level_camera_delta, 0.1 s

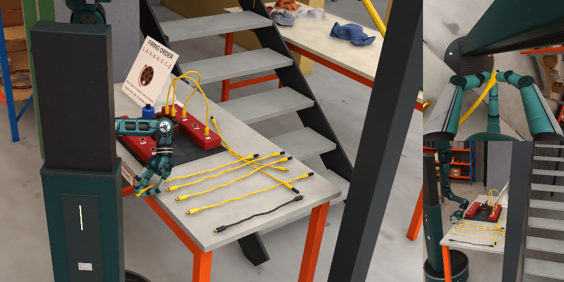R -189 1091 1514, -54 78 -31, -79 -34 52, 12, tips 0 -15 151, 12 7 151, -12 7 151. Base. Camera 1952, 3 50 87, 100 -6 0

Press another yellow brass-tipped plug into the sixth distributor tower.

R500500500500500500488t500515492i482490488m519489488 B500500500
